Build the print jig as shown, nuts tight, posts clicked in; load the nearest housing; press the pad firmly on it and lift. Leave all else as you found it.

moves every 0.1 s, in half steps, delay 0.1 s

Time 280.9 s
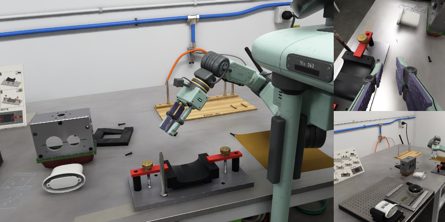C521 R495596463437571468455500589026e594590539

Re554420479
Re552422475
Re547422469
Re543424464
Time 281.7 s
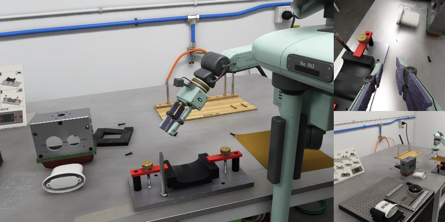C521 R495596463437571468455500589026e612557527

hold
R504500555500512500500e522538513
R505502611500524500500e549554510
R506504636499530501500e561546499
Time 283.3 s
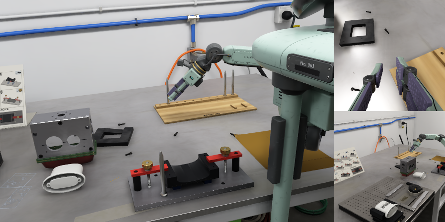C521 R500598555431571514522501598026e630569525

R507502634501530501500
R506502636500532500500
R507502634501530499500
R507506625503526500500
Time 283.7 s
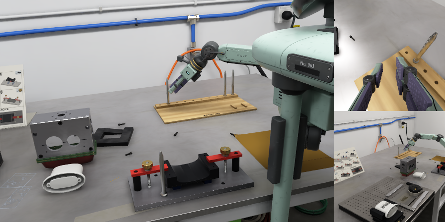C521 R502598583436571528541501591026e624568528

R507510607503522500500
R503506564
R499502525
hold
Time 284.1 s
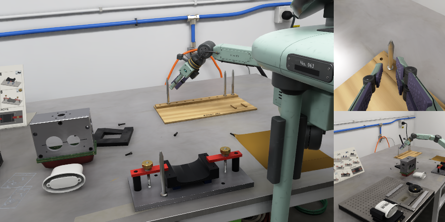C521 R503600601440571536552500586026e616570531

hold
hold
hold
R485504510
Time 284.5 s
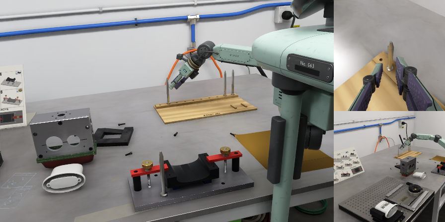C521 R503600601440571537552500585026e616570531

R470508521
R460512525
R465512523
R476506516
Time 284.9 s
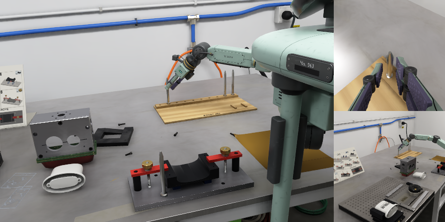C521 R497602605440571536552500585026e610571533

R490502506
R499500501
hold
hold
R500500500500502500474
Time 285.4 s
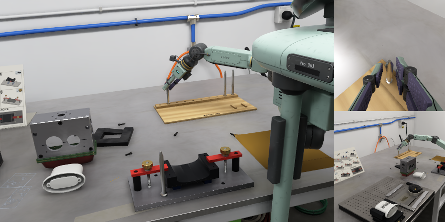C521 R495602607440571537552500585026e606572534

hold
R500500500500500500500
hold
hold
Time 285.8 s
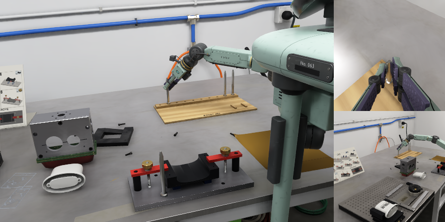C521 R495602607440571537553500585011e606572534

hold
hold
hold
hold
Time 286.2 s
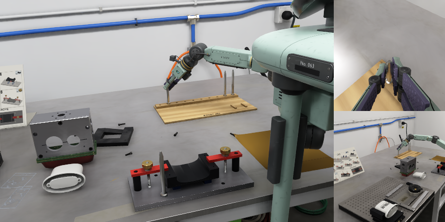C521 R495602607440571537552500585011e606572534

hold
R500478500
R499458496500498500500
R496450466500486500500
R493458432500472500500
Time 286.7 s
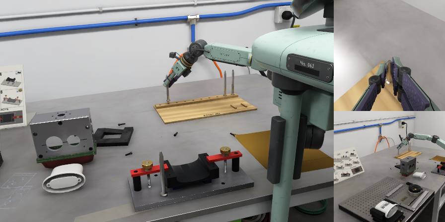C521 R495597606439571536551500586011e606570534

R489476395500456500500
R486492370500444500500
R487500359499440501500
R487502359499440501500
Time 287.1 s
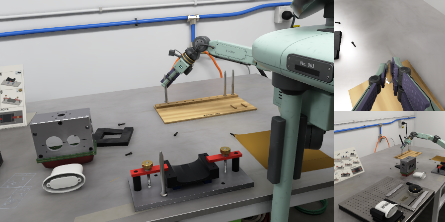C521 R493593583431571516521499598011e611572533

R487502362499440501500
R487502359499438499500
R487500359499440499500
R486500355500438500500
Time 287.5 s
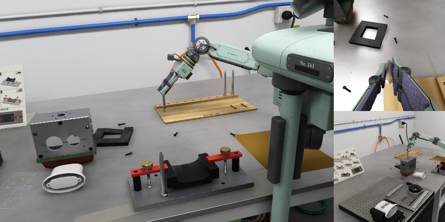C521 R490593555431571486480500598011e613579534

R487502356499438501500
R488502358497440500500
R488502358499438499500
R489500362500440500500
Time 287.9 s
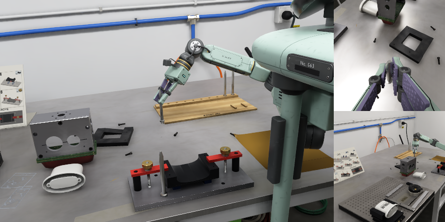C521 R488593526443571459441500581011e606584537

R490502356500438500500
R490502359497440500500
R490500359497440500500
R489500365500442500500e403496493
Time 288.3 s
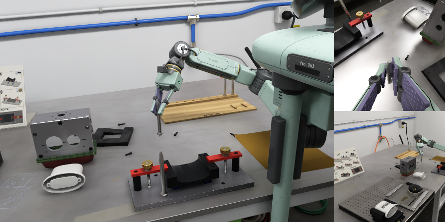C521 R485594496466571438412500548011e591587539

R491500366500442500500
R491500363500442500500
R491502363500442500500
R491504366500444500500
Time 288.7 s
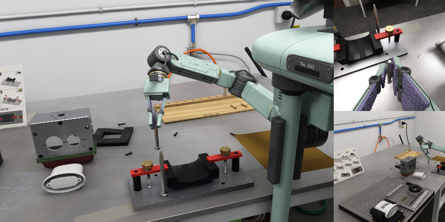C521 R483594468494571430400500508011e570586536

R493512381497454500500
R493520408497468500500
R497518446500482500500
R498506483
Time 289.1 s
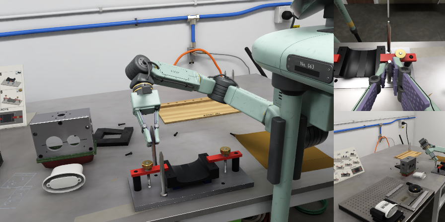C521 R482597445516571431403500477011e547587527

hold
hold
hold
hold
R501500501
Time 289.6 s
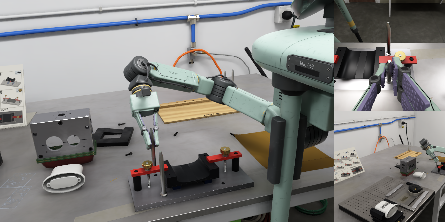C521 R482597445516571431403500477011e546587526

R503504503
R503510503
R501514501
R500516500
